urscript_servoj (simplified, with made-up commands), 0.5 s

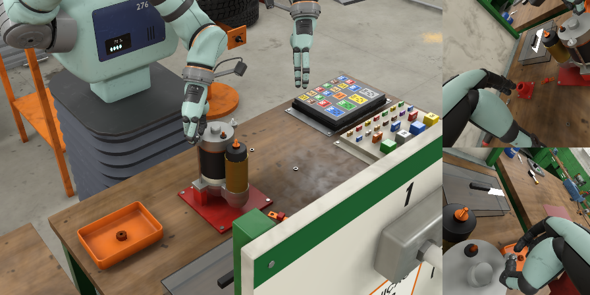R joints 147 14 -133 107 138 -69 164, 421 -50 181, 0 0 -100, 52 -85 0, 7, tips 15 25 90, 15 53 92, 6 37 54. L joints 115 89 -105 124 110 -48 30, 444 213 251, 0 0 -100, -77 64 0, 81, tips 13 10 103, 18 -89 104, 3 -90 105. Torso joints 278. Base. Camera 1133 -520 795, -64 48 -60, 62 79 -3
right: servoj([2.5616, 0.2509, -2.3184, 1.8597, 2.4035, -1.2126, 2.8579])
right: rq_move(232)
right: set_thumb([0.015, 0.025, 0.090])
right: set_index([0.015, 0.053, 0.092])
right: set_middle([0.006, 0.037, 0.054])
left: servoj([2.0154, 1.5591, -1.8295, 2.1639, 1.9233, -0.8363, 0.5246])
left: rq_move(0)
left: set_thumb([0.013, 0.010, 0.103])
left: set_index([0.018, -0.089, 0.104])
left: set_middle([0.003, -0.090, 0.105])
set_torso([0.278])
set_base([0.000, 0.000, 0.0000])

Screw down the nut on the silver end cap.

right: servoj([2.4419, 0.6173, -2.2406, 2.2020, 1.4010, -0.9323, 2.4638])
right: set_index([0.015, 0.054, 0.091])
right: set_middle([0.006, 0.037, 0.062])
left: servoj([2.0157, 1.5568, -1.8293, 2.1614, 1.9248, -0.8370, 0.5244])
left: set_middle([0.004, -0.090, 0.105])
set_base([0.000, 0.000, -0.0001])
